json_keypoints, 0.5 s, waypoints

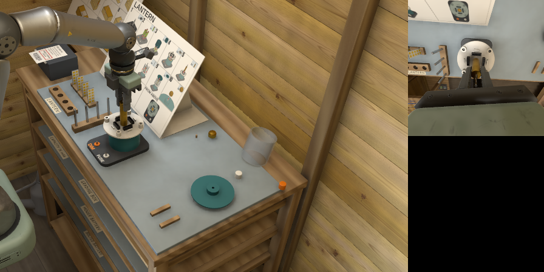R 486 69 173, 0 0 -100, 15 -99 0, 21. Camera -62 -975 1100, 48 58 -66, 81 -58 8
{"arm": {"points": [486.5, 69.0, 292.7, 483.3, 89.2, 172.7, 489.4, 48.6, 172.8]}}

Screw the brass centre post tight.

{"arm": {"points": [485.5, 69.2, 292.6, 498.5, 77.6, 172.6, 472.2, 60.8, 172.7]}}
